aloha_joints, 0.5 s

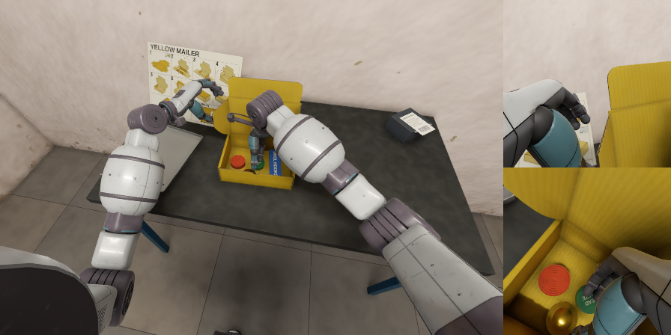R joints 55 9 -56 83 33 -94 50, 636 103 835, -46 -1 -89, 88 4 -46, 51, tips 22 22 153, 30 93 154, 6 95 154. L joints 20 18 7 105 53 -47 -4, 733 265 991, 48 -51 -71, -84 -5 -54, 73, tips 21 -11 153, 30 -104 154, 6 -104 154. Torso joints 549. Base. Head 11 54. Camera 122 14 1518, 57 12 -81, 20 -98 0
[0.347, 0.311, 0.131, 1.839, 0.923, -0.815, -0.076, 0.61, 0.021, -0.011, 0.153, 0.030, -0.104, 0.154, 0.006, -0.104, 0.154, 0.954, 0.165, -0.981, 1.442, 0.584, -1.649, 0.879, 0.43, 0.022, 0.022, 0.153, 0.030, 0.093, 0.154, 0.006, 0.095, 0.154, 0.549, 0.000, 0.000, 0.000, 0.200, 0.950]

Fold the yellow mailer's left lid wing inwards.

[0.371, 0.282, 0.142, 1.846, 0.885, -0.946, 0.070, 0.61, 0.026, -0.012, 0.153, 0.030, -0.104, 0.154, 0.005, -0.104, 0.154, 0.953, 0.161, -0.981, 1.419, 0.592, -1.646, 0.869, 0.55, 0.022, 0.022, 0.153, 0.031, 0.115, 0.154, 0.005, 0.101, 0.156, 0.548, 0.000, 0.000, 0.000, 0.199, 0.951]
